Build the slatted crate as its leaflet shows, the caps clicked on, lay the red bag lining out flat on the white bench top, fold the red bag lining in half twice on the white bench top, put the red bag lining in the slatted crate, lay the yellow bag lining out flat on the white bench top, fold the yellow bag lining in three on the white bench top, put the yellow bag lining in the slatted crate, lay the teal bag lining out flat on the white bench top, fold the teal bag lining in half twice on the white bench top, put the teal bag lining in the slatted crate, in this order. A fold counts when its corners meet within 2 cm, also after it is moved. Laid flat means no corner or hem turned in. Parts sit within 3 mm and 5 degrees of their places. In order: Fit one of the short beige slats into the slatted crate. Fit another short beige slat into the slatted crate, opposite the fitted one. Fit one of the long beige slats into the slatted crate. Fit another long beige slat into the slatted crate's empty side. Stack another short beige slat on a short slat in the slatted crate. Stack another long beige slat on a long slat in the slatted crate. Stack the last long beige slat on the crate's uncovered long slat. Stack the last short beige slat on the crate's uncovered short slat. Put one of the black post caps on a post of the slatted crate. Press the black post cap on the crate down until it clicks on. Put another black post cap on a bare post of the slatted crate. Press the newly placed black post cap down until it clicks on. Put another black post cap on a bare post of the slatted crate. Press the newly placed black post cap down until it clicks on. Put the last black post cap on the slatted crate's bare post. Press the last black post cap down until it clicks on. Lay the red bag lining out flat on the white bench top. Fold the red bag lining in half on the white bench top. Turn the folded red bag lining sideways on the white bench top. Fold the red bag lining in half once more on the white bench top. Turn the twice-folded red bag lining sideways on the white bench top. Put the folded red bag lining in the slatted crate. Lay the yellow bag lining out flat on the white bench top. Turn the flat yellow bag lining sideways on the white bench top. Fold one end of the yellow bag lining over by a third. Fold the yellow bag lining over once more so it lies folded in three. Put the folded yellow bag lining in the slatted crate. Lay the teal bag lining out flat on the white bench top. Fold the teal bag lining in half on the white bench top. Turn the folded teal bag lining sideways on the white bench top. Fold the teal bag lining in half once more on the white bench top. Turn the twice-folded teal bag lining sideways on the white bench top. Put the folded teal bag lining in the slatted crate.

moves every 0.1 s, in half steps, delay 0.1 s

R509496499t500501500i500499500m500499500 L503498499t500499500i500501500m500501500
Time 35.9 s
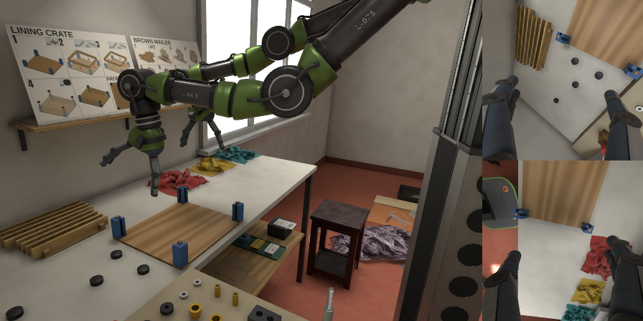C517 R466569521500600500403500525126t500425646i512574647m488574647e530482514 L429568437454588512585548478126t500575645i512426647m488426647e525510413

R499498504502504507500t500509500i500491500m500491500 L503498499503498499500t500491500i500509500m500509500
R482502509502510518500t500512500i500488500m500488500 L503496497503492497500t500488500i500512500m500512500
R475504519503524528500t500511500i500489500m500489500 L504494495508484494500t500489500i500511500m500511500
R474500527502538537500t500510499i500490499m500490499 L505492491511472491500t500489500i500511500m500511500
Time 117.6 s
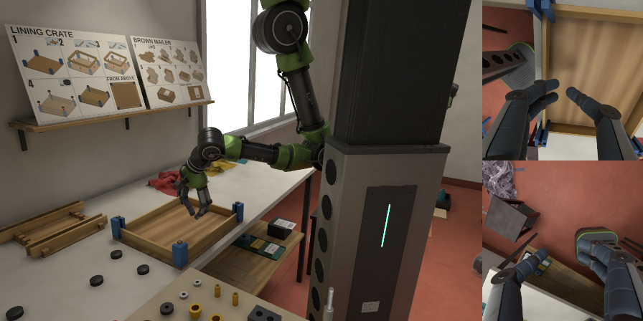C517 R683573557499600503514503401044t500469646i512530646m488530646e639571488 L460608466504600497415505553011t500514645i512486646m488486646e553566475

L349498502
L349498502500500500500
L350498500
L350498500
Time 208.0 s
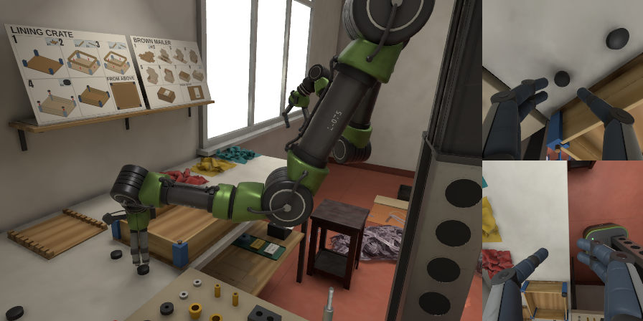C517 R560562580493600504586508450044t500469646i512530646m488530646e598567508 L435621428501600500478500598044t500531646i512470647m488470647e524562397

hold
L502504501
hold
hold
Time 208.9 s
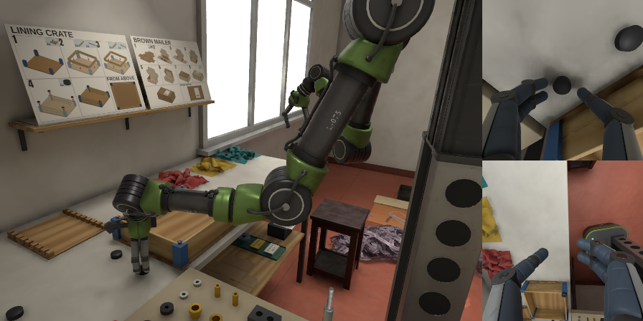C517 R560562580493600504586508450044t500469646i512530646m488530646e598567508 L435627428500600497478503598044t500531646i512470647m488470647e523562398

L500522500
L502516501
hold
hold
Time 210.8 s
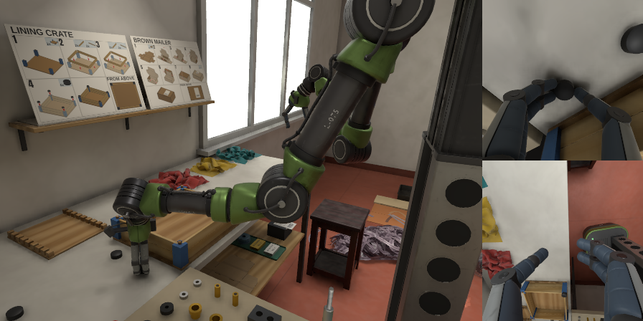C517 R560563580493600504586508450044t500469646i512530646m488530646e598567508 L434630429501600495478505597026t500526645i512483647m488483647e522561398

Lt500469486i500522490m500522490
Lm500522490
Li500522490m500523489
Lt500473488
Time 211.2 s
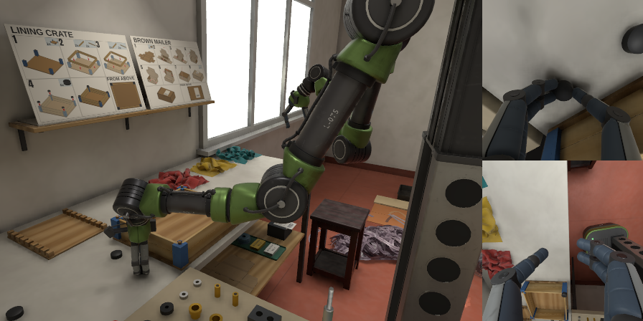C517 R560563580493600504586508450044t500469646i512530646m488530646e598567508 L434630429501600495478505597021t500522644i512484646m488483646e522561398

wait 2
L503496497
L503484497
L503462497
L503438499
L506416500
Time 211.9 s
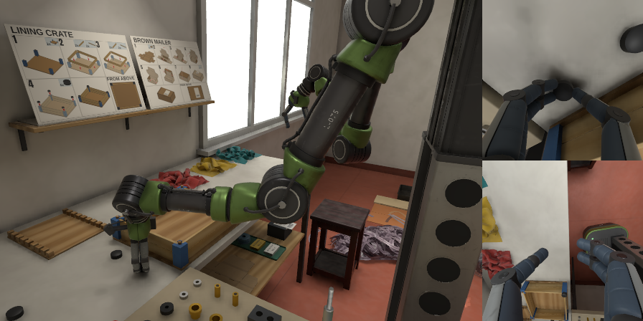C517 R560563580493600504586508450044t500469646i512530646m488530646e598567508 L435626428501600494478506597021t500522644i512484646m488483646e523562398

L516402501
L536404506
L556414510
L579440516
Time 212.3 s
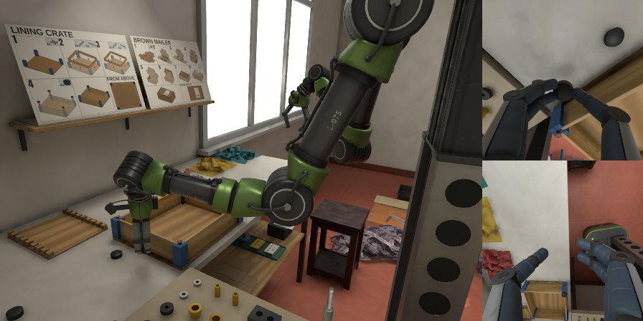C517 R560562580493600504586508450044t500469646i512530646m488530646e598567508 L439611429501600494478506597021t500522644i512484646m488483646e527563398

L595462520
L597484520
L587496519
L565504514
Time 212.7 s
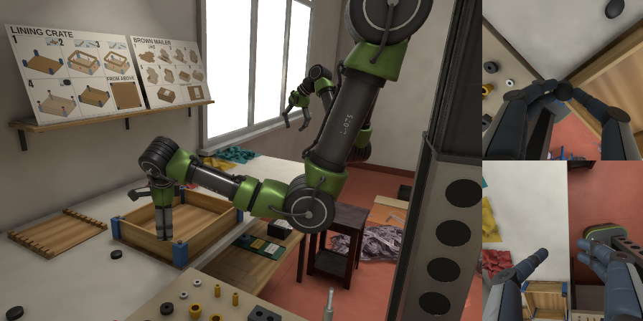C517 R560563580493600504586508450044t500469646i512530646m488530646e598567508 L454606433501600494478506597021t500522644i512484646m488483646e539567396

L544506508
L524506504
hold
hold
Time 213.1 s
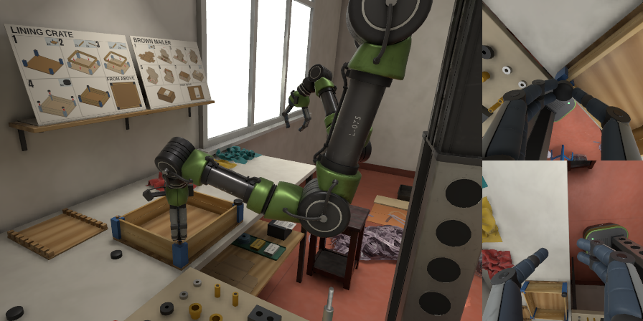C517 R560563580493600504586508450044t500469646i512530646m488530646e598567508 L459607434501600494478506597021t500522644i512484646m488483646e543567396

hold
L501502498
L501506498
L499512496
L499516496
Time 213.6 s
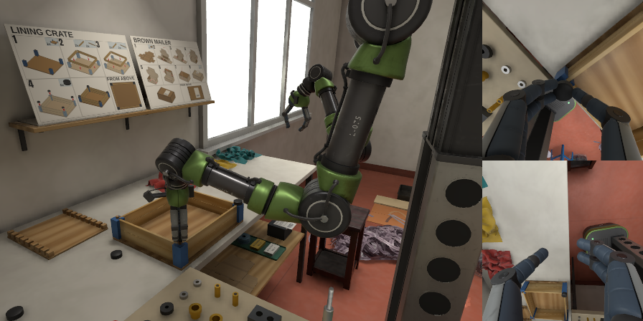C517 R560563580493600504586508450044t500469646i512530646m488530646e598567508 L459608434501600494478506597021t500522644i512484646m488483646e544567395

L501518496
L501520498
L501516498
L501512498
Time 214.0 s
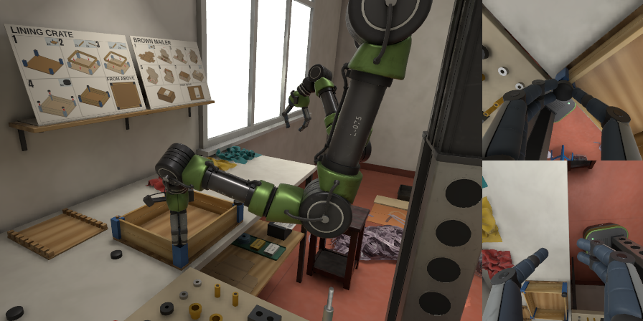C517 R560563580493600504586508450044t500469646i512530646m488530646e598567508 L459611434501600494478506597021t500522644i512484646m488483646e544567395

L503508499
Lt500474489m500524489
hold
hold
L503502499
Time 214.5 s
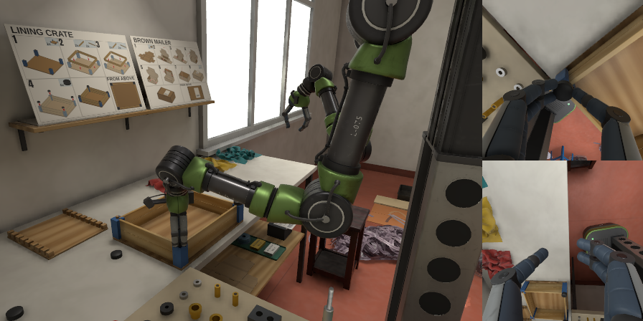C517 R560563580493600504586508450044t500469646i512530646m488530646e598567508 L459612434501600494478506597021t500522644i512484646m488484646e544567395

L503500499
L503498499
Lt500480493i500517493m500519492
L501496498t500493498i500506498m500507498
Lt500501500i500499500m500499500
Lt500502500i500498500m500498500
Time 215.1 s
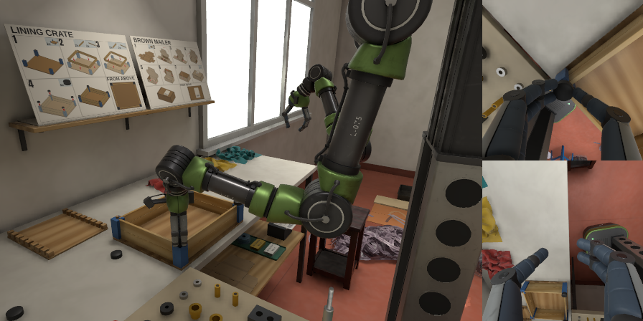C517 R560563580493600504586508450044t500469646i512530646m488530646e598567508 L459612434501600494478506597024t500524644i512484646m488483647e544567395

Lt500503500i500497500m500497500
Lt500503500i500496500m500496500
Lt500514501i500482500m500483500
Lt500514501i500481500m500482500
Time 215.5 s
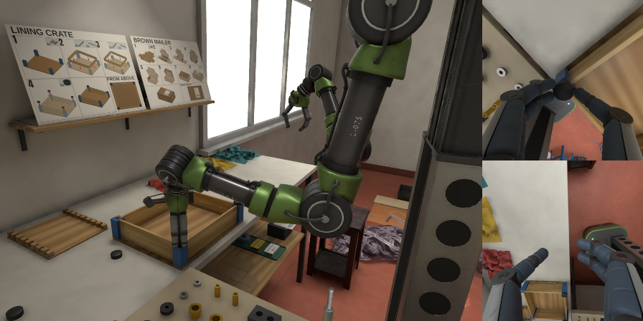C517 R560563580493600504586508450044t500469646i512530646m488530646e598567508 L459611434501600494478506597030t500527644i512480646m488479647e544567395

Lt500510501i500485500m500486500
Lt500502500
L503498499
L503494499t500499500
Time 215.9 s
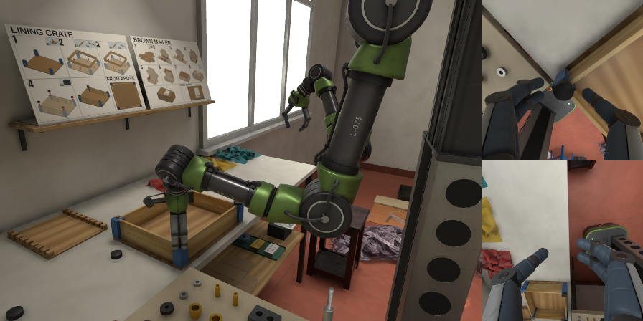C517 R560563580493600504586508450044t500469646i512530646m488530646e598567508 L459611434501600494478506597057t500538645i512463646m488464647e544567395

L503488497
L503482492
L504476489502500501500
L505478480504500501500
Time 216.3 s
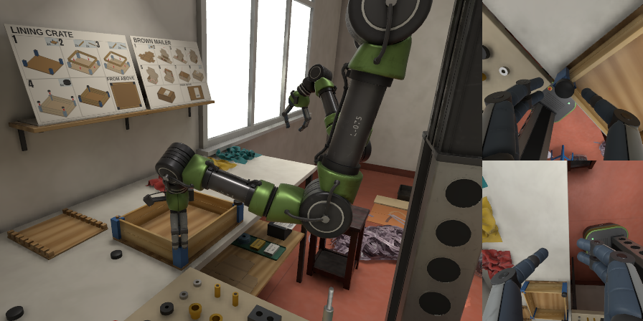C517 R560563580493600504586508450044t500469646i512530646m488530646e598567508 L459610433501600494478506597057t500538645i512463646m488463647e544567395

L509482473504500501500
L510490465506500502500
L511496461506500502500
L510502463506500502500
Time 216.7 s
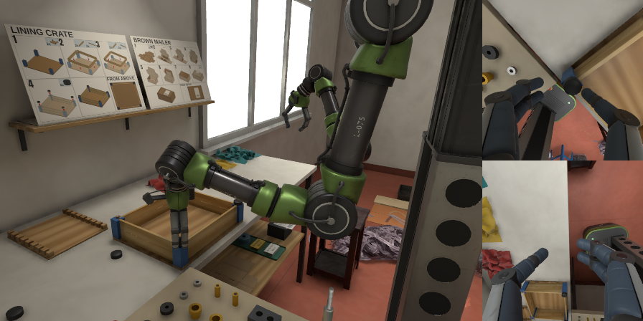C517 R560563580493600504586508450044t500469646i512530646m488530646e598567508 L461607428500600497478503598057t500538645i512463646m488463647e547568394

L509508467
L506514475504500499500
L506520483
L503520491
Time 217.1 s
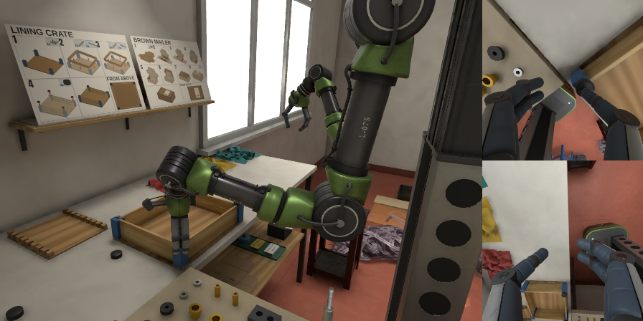C517 R560563580493600504586508450044t500469646i512530646m488530646e598567508 L462609424500600500478500598058t500538645i512463646m488463647e549568393

L502522494
L501524496498500499500
L501526496
hold
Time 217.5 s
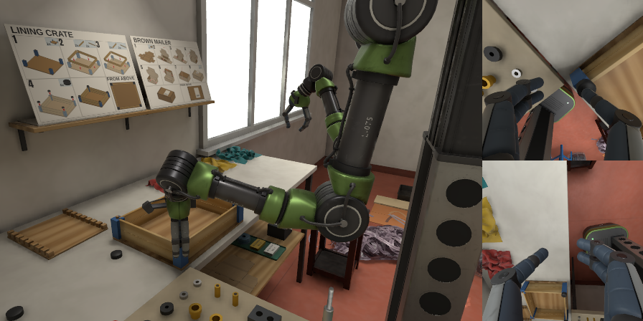C517 R561563580492600504586509450044t500469646i512530646m488530646e598567508 L462609424499600503479497598057t500538644i512463646m488463647e550568392

Lt500500502
hold
hold
hold
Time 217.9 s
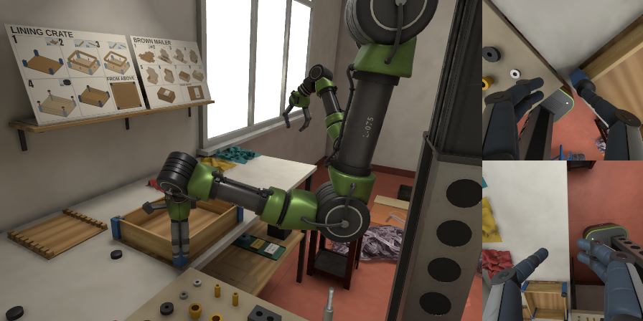C517 R561563580492600504586509450044t500469646i512530646m488530646e598567508 L462609424498600504479496598057t500538645i512463646m488463647e550568392

L502516494
L502510494t500501502
L501500496
L503490497t500500502
L503484499
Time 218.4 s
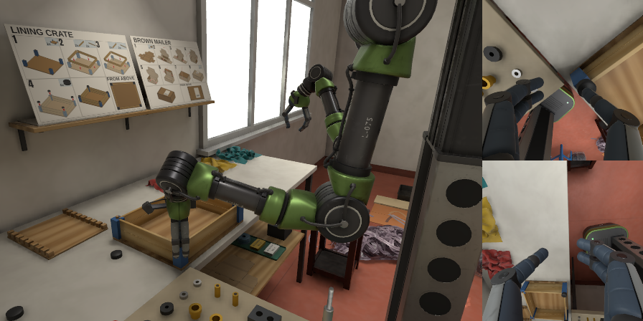C517 R560563580493600504586508450044t500469646i512530646m488530646e598567508 L462609424499600502479497598058t500539646i512463646m488463647e550568392

L503480499
Lt500499499
hold
hold
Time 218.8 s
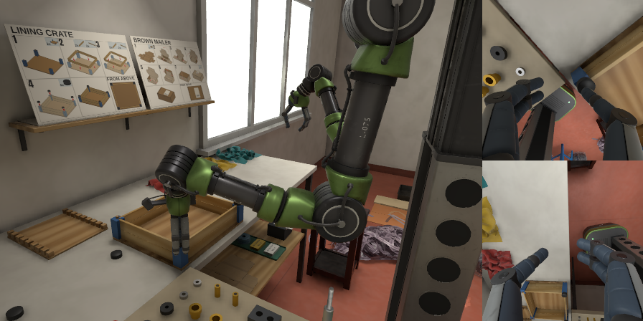C517 R560562580493600504586508450044t500469646i512530646m488530646e598567508 L462607424500600500478500598058t500538647i512463646m488463647e549568393

Lt500495499i500504500m500504500
Li500505500m500505500
Lt500495500m500505500
L501498498t500499500i500501500m500501500
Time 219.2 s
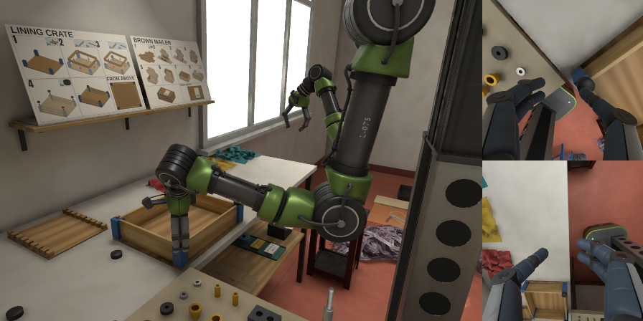C517 R560562580493600504586508450044t500469646i512530646m488530646e598567508 L462606424500600500478500598048t500533646i512467646m488468647e549568393

Lt500492498i500505499m500506499
Lt500498500i500503500m500502500
Lt500493499i500505500m500506499
Lt500502501i500500501m500500501
Lm500499500
Li500499500
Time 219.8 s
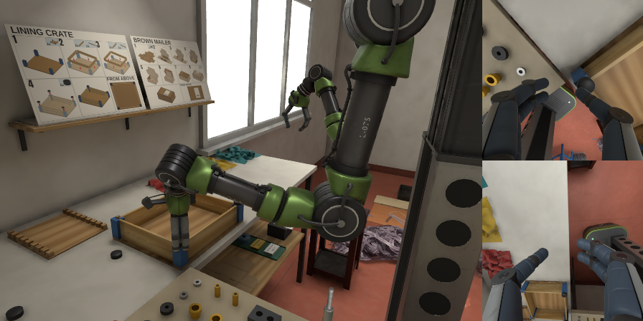C517 R560563580493600504586508450044t500469646i512530646m488530646e598567508 L462606424500600500478500598042t500529645i512470647m488471647e549568393

Lm500499500
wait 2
B504501496
B515504485
B529508470
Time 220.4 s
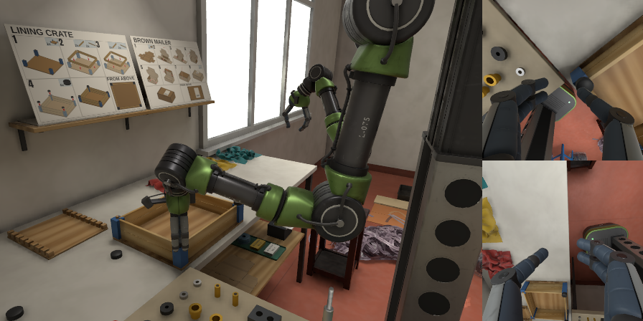C517 R561562580492600504586509449044t500469646i512530646m488530646e598567508 L461606425500600500479500598044t500531646i512470646m488470647e549568393

B538510460
B540510458
B534508465
B520505479
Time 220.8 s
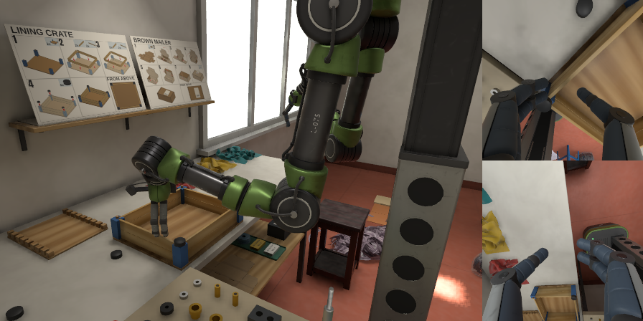C517 R561563587494600505580508440044t500469646i512530646m488530646e591567511 L444607444500600500490500600044t500531646i512470646m488470647e530568401

hold
hold
hold
hold
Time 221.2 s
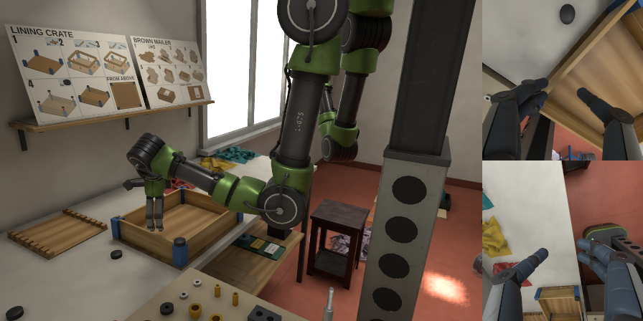C517 R564562587493600505578509438044t500469646i512530646m488530646e589567511 L443605447499600500493500600044t500531646i512470646m488470647e525568404

hold
hold
hold
hold
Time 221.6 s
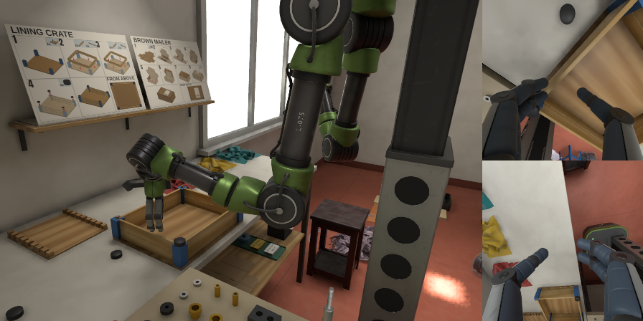C517 R561563588494600505578508438044t500469646i512530646m488530646e589567512 L441607448500600500493500600044t500531646i512470646m488470647e524568404

hold
hold
hold
hold
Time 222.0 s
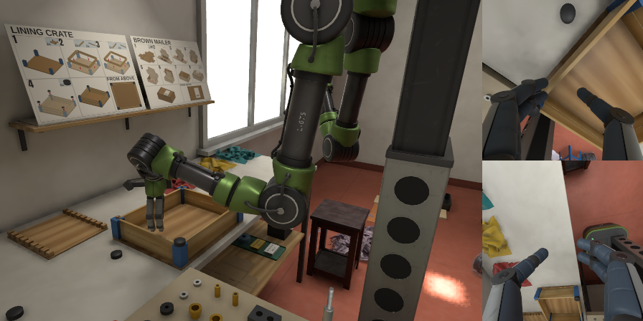C517 R562562588493600505578509438044t500469646i512530646m488530646e589567512 L442606447500600500493500600044t500531646i512470646m488470647e524568404

L492500491500496500500
L481498481500492500500
L464498464500482500500
R503498497 L444498447500474500500
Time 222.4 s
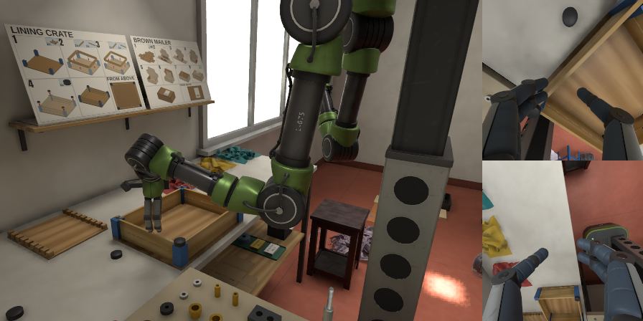C517 R562563588493600505578508438044t500469646i512530646m488530646e589567512 L439606445500600500489500599044t500531646i512470646m488470647e523568404

L421500429500464500500
L404500415500456500500
L395500405500452500500
L390498401499450502500
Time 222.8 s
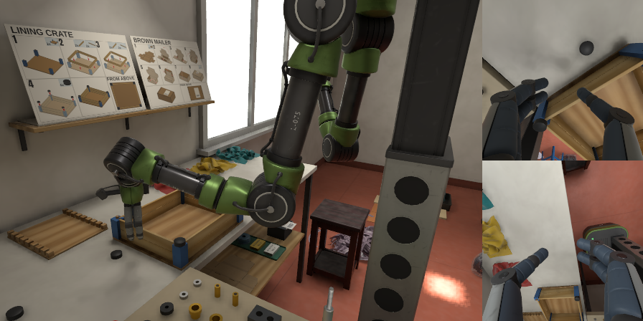C517 R562563588493600505578508438044t500469646i512530646m488530646e589567512 L427606435501600500470500595044t500531646i512470646m488470647e517567404

L388498401499450502500
L388498401499448502500
L388498401499448502500
L390498401499448502500
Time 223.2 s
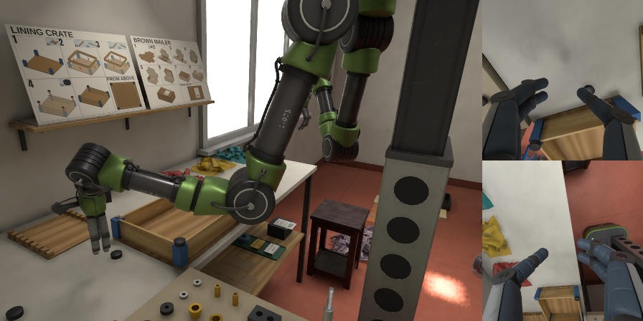C517 R562562588493600505578508438044t500469646i512530646m488530646e589567512 L406606417501600501441500581044t500531646i512470646m488470647e502563402

L390498401499450502500
L390500401497450501500
L395504405497452501500
L403514412499454502500
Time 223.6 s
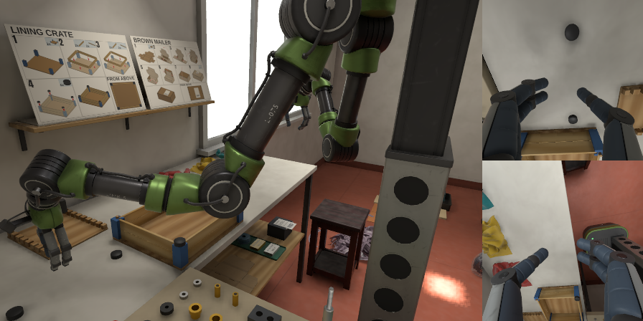C517 R562562588493600505578508438044t500469646i512530646m488530646e589567512 L390607403501600500423500563044t500531646i512470646m488470647e491559399

L421536429499462502500
L438558445499472502500
L461576466499482502500
L481582481499490502500
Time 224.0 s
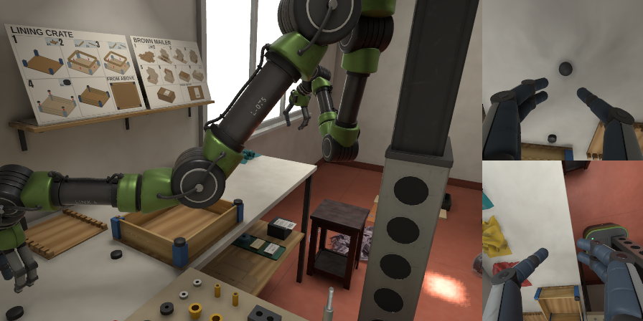C517 R562562588493600505578508438044t500469646i512530646m488530646e589567512 L377613391501600501411500546044t500531646i512470646m488470647e479552395

L494572494
L501554498
L502530501
hold
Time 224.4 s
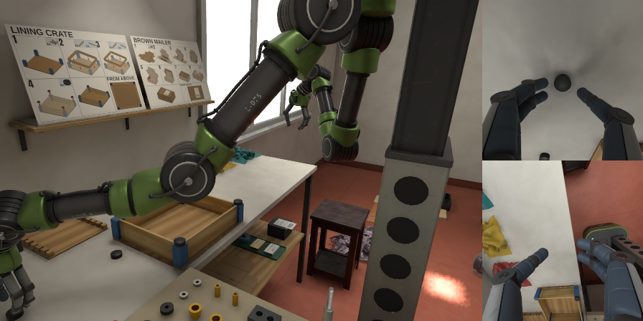C517 R562562588493600505578508438044t500469646i512530646m488530646e589567512 L375625389500600500410500543044t500531646i512470646m488470647e474548393

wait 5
L502498501
hold
hold
L500502500499500497500
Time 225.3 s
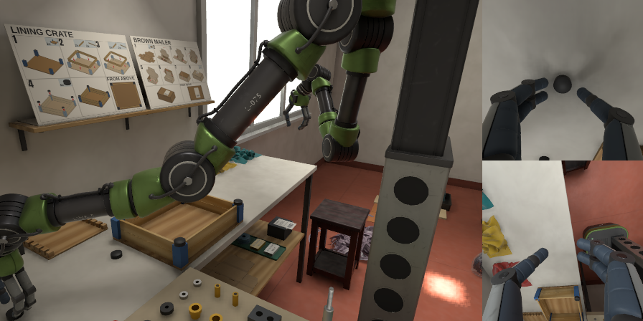C517 R562562588493600505578508438044t500469646i512530646m488530646e589567512 L375626390500600500410500543044t500531646i512470646m488470647e474548393

L500506500497500495500
L498512499496500492500
L498518499496500492500
L500520500496500494500
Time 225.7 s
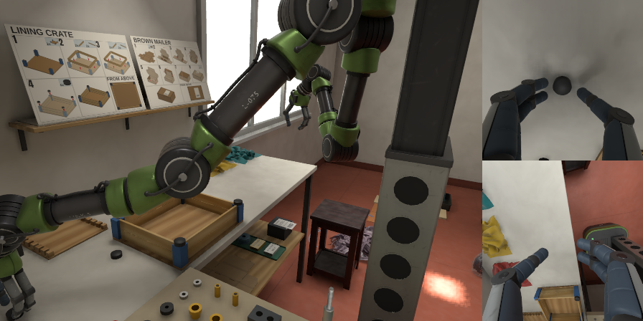C517 R562562588493600505578508438044t500469646i512530646m488530646e589567512 L375627390503600499410503543044t500531646i512470646m488470647e472546393

L501518498497500497500
L503514499
hold
hold
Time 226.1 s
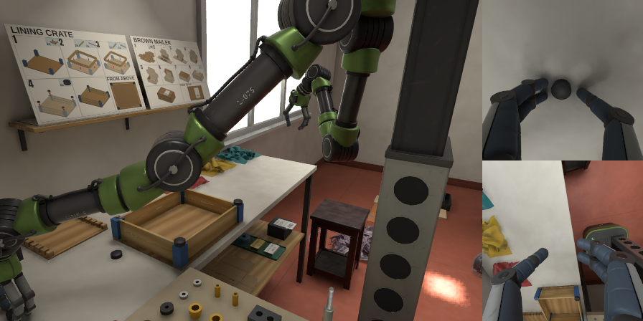C517 R562562588493600505578508438044t500469646i512530646m488530646e589567512 L374630390505600497410505543043t500530645i512470646m488470647e468543393

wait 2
Lt500497500i500504500m500504500
Lt500496500i500505500m500505500
Lt500496500m500505500
Lt500496500i500505500m500505500
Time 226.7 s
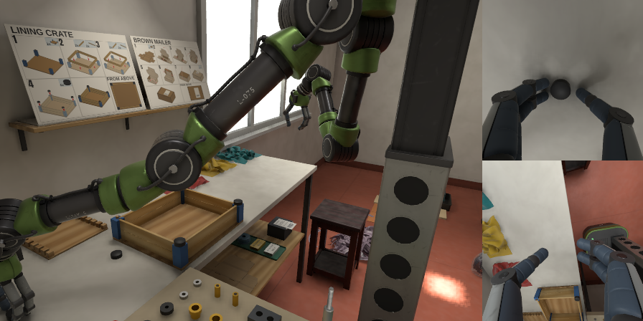C517 R562563588493600505578508438044t500469646i512530646m488530646e589567512 L374630390504600497410505544039t500529645i512473646m488472647e468542393

Lt500496500i500505500m500505500
Lt500496500i500505500m500505500
Lt500496500i500505500m500505500
Lt500496500i500505500m500505500
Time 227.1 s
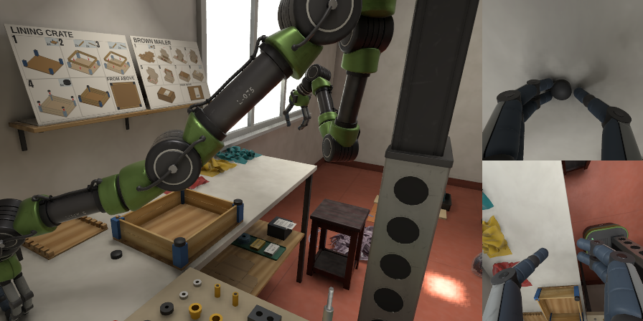C517 R562562588493600505578508438044t500469646i512530646m488530646e589567512 L374630390504600497410505543029t500525645i512479646m488479647e468542393

Lt500496500i500505500m500505500
Lt500501500i500502500m500501500
Lt500489496i500507497m500508497
Lt500478491i500515493m500516493
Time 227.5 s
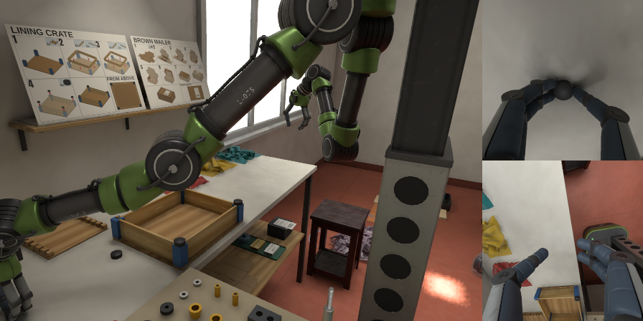C517 R562562588493600505578508438044t500469646i512530646m488530646e589567512 L374630390504600497410505543025t500524645i512482647m488482647e468542393

Lt500470486i500522490m500523490
hold
hold
L504494499
L504484499t500474488
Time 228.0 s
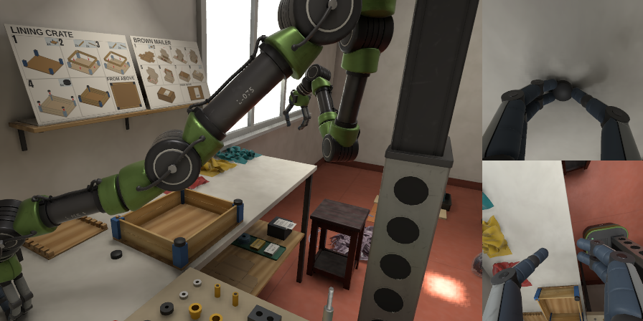C517 R562562588493600505578508438044t500469646i512530646m488530646e589567512 L374630390505600497410506543021t500521643i512483645m488482646e468542393

L504464499
L502442501
L504418506
L508404513500502500500
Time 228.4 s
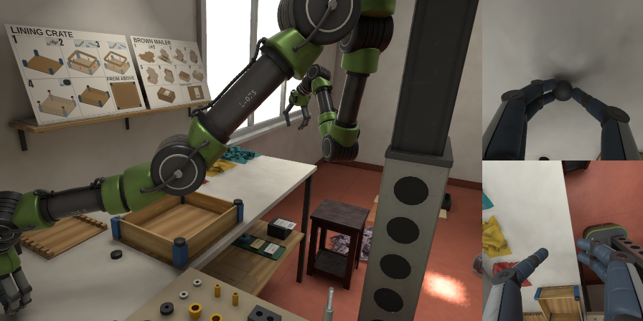C517 R562562588493600505578508438044t500469646i512530646m488530646e589567512 L374624390505600497410506543021t500521643i512483645m488482646e470545394

L513402530500504500500
L522412548501508498500
L530432574501510498500
L539454596501514498500
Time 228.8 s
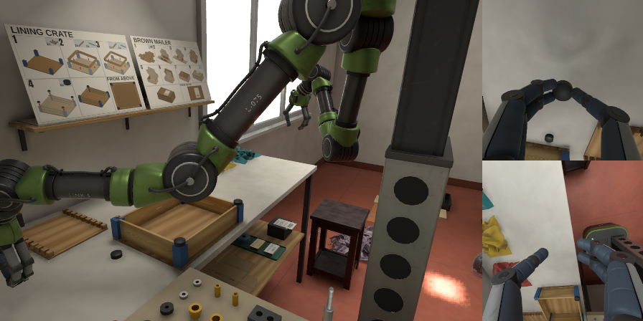C517 R562562588493600505578508438044t500469646i512530646m488530646e589567512 L377610395505600497411506546021t500521643i512483645m488482646e475549396

L546474615500516500500
L551486629500518500500
L553494636500520500500
L554498639500520500500
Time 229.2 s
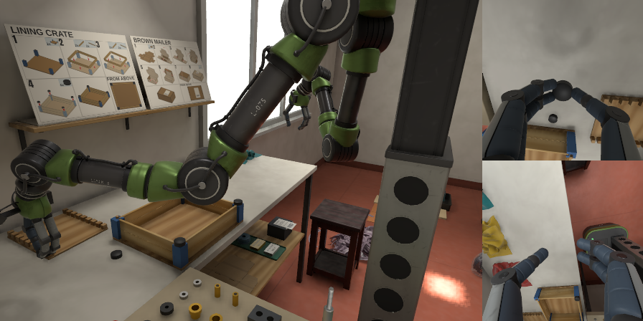C517 R562562588493600505578508438044t500469646i512530646m488530646e589567512 L385605417505600496417506555021t500521643i512483645m488482646e483555404

L554498639500520500500t500474489m500523490
L554500639501520498500
L554498639501520498500
L555500637501520498500
